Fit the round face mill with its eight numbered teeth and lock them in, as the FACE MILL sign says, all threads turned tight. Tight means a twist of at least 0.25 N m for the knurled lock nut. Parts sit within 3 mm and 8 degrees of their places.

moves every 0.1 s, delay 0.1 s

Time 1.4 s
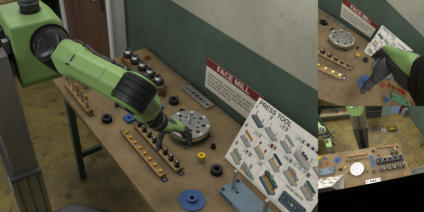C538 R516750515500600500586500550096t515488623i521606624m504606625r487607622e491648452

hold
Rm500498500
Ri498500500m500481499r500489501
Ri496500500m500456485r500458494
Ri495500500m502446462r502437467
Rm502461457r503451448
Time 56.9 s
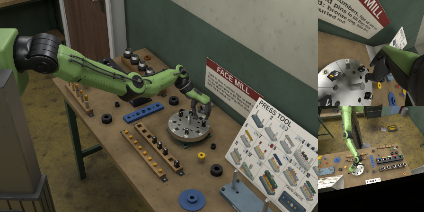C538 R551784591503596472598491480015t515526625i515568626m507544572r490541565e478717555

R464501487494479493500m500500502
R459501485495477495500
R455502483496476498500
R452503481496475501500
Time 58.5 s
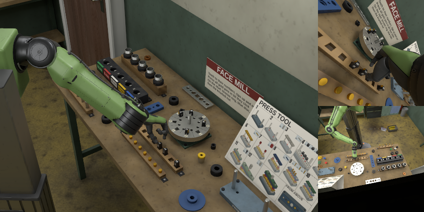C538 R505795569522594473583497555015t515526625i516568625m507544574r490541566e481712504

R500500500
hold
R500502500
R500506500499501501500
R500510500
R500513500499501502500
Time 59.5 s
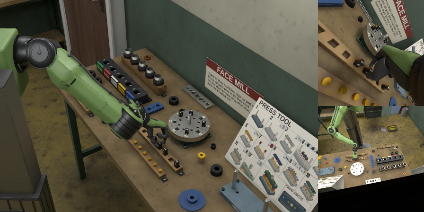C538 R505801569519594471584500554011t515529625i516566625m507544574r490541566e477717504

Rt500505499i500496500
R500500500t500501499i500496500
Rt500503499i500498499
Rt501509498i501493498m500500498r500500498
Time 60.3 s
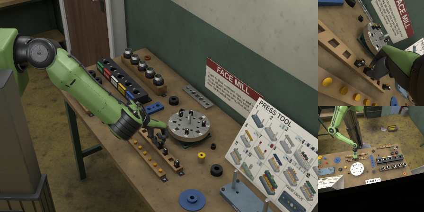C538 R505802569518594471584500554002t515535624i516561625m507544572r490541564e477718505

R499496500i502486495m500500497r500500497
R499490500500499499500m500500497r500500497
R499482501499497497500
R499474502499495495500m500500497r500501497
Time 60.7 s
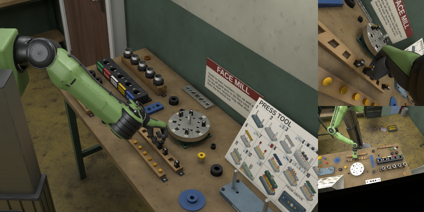C538 R505801569518594471584500554002t515536624i515561625m507544569r490541560e478717504

R500471508498488495500
R504474517496478496500m500500497
R508480524495470497500m500500497r500501499
R510487527495466498500
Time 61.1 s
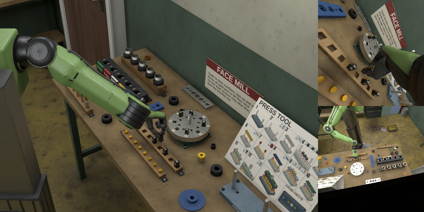C538 R506789572530591473573496569002t515535624i515561625m507544565r490542557e486705506

R511492528495465500500
R512495527496465502500
R513497526497465504500
R512498524498467506500
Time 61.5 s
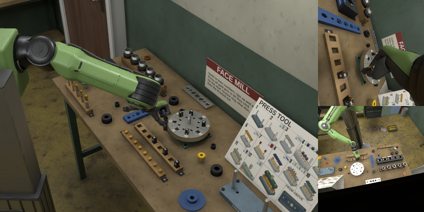C538 R511785583541590483536501593002t515535624i515561625m507544563r490542556e495690514

R511496520498469508500
R509493515499472509500
R508490511500474509500
R506487506500476509500
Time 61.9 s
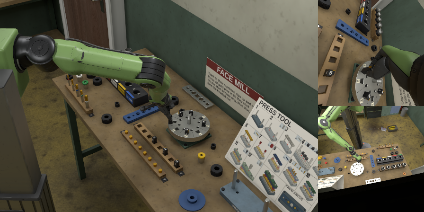C538 R516783593536593500485506599002t515535624i515561625m507544563r490542556e498679524

R507483503501477509500
R509478502503478509500
R509471502504475508500
R507463502505470506500
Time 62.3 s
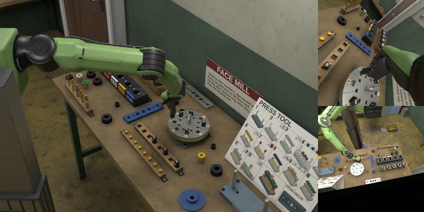C538 R519778595524597510456501590002t515535624i515561625m507544563r490542556e499675529

R504457503505467503500
R503454503505466501500
R501454503505467499500
R500458502504470499500
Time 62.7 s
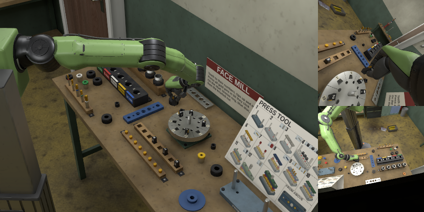C538 R522759597508596526418492557002t515535624i515561625m507544563r490542556e499669536

R499468502502475498500
R499480503501482497500
R499491503501489497500
R499497502
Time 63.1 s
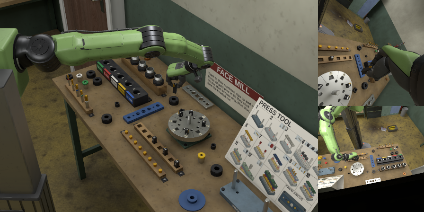C538 R522746598501595532404492526002t515535624i515561625m507544563r490542556e498663545

hold
hold
hold
hold
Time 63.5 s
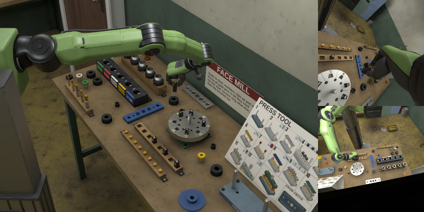C538 R522745599501595532402494520002t515535624i515561625m507544563r490542556e498663546

R500503500e500504501
R500509500e500510501
R500515500e500516501
R500521500e500519501
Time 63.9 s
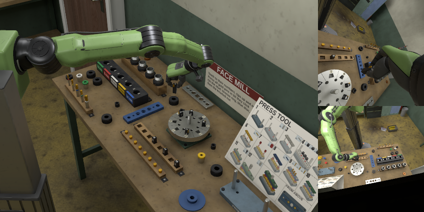C538 R522748599501595532402494520002t515535624i515561625m507544563r490542556e498665546

R500526500e500522500
R500527500e500523500
R500525500500499500500e500523500
R500524500e500523500
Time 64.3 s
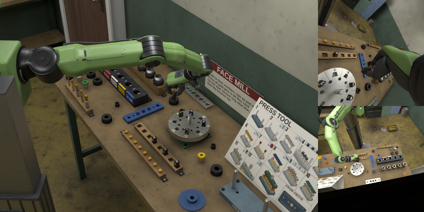C538 R522759599501595532402495520002t515535624i515561625m507544563r490542556e498674546

R501523501e500522500
R501523501e500523500
R501524501e500523500
R500524501e500523500
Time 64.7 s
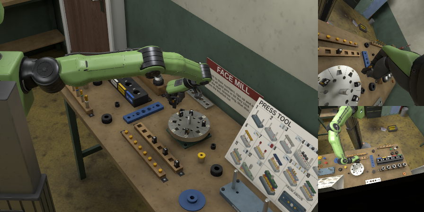C538 R522769599502595532402495519002t515535624i515561625m507544563r490542556e498684546

R500522500e500522500
R500523500e500523500
R501523501t502513496m500501500r500501500e500522500
R500520501e500522500
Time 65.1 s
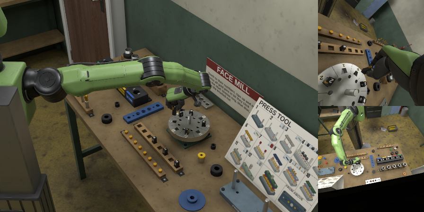C538 R522779599502595532402495519002t515535624i515561625m507544563r490543556e498694546

R501514501e500519501
R500508500e500511501
hold
hold
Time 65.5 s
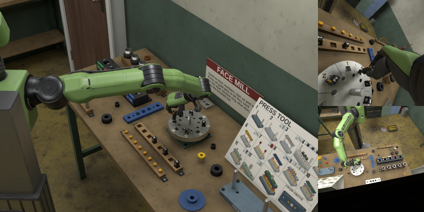C538 R522784599501595532402494519003t515535624i515561625m507545563r490543556e498702546

hold
R500500500
hold
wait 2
R500503499501500499500
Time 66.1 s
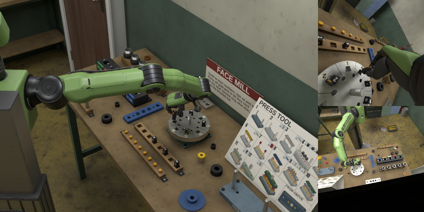C538 R522784599501595532402495519003t515535624i515561625m507545563r490543556e498702546

R500507498
R500508498501501499500
R500506499501501499500
R499505500501501499500
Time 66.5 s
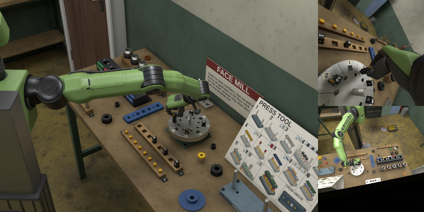C538 R522787599503594533402496520003t515535624i515561625m507545563r490543556e498702545

R499505500
R499506500500501499500
R499506500500501498500
R499504500
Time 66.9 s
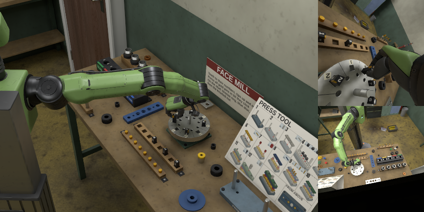C538 R522789599505594534402497521003t515535624i516561625m507545563r490543556e498703544

R499501500
hold
hold
hold
hold
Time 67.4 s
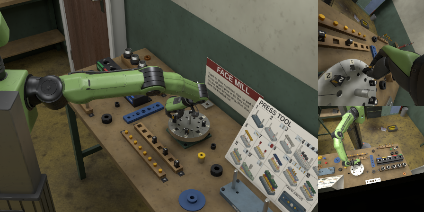C538 R522790599506594534402498521003t515535624i516561625m507545563r490543556e498703544

R499499500500500500500
hold
hold
R499503500500501499500
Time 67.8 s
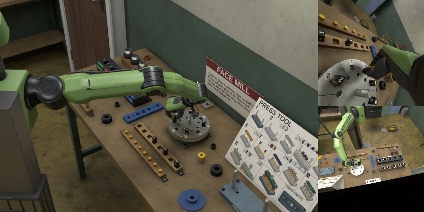C538 R522790599505594534402498521003t515535624i516561625m507545563r490543556e498703544

R499506500
R499507500500501499500
R499506500501501499500t501510497i501490497
Rt501504499i501497499
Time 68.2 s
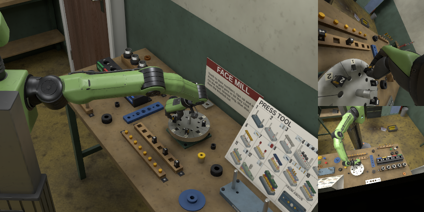C538 R522792599507594534403499522003t515535624i516561625m507545563r490543556e498704544

R499501500t500499500i500501500
Rt500498500i500502500
Rt500497500i499503500
R499500500t500497500i499504500
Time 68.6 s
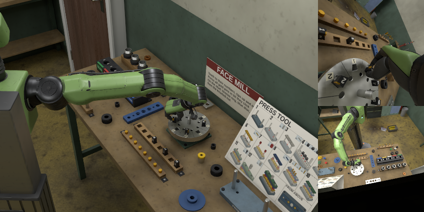C538 R522793599508593535403500523006t515533625i516562625m507545563r490543556e498704544

Rt500494500m500498503r500498504
Ri500502500m500499504r500499505
Rt500497500m499499508r500499505
Rm499500507r500499505
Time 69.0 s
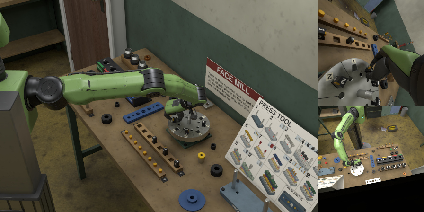C538 R522793599508593535403499523012t515528625i515566625m507544564r490542558e498704544

Rr500499505
Rr500499504
R500495500m500500502e500493500
R500488500m500500502e500486500
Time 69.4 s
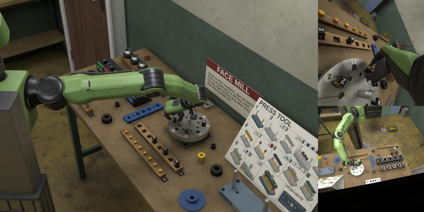C538 R522793599508593535403499523014t515526625i515567625m506544572r490541565e498704544

R499479500i500501500m500500502e500480501
R499474499e500477501
R499473500e500476501
R499474500i500499500e500476501
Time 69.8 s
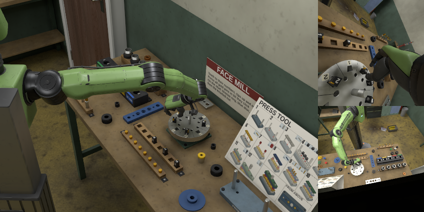C538 R522785599507594535403499523014t515526625i515568625m506543574r490540566e498697544

R499476500e500477501
R499476499e500477501
R499479499e500478500
R499485499e500480499
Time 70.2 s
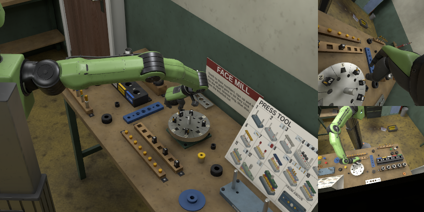C538 R522775599507594535403499523014t515526625i515567625m506543574r490540566e498687544

R499493499e500489500
hold
hold
hold
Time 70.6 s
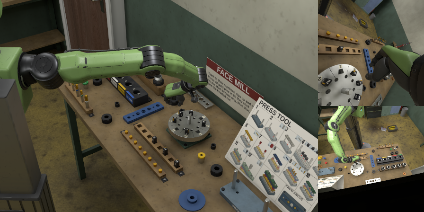C538 R521771598508594535403500523014t515526625i515567625m506543574r490540566e498682543

hold
R500497502500502501500i500501500
R499497503501506503500
R498506506502513503500
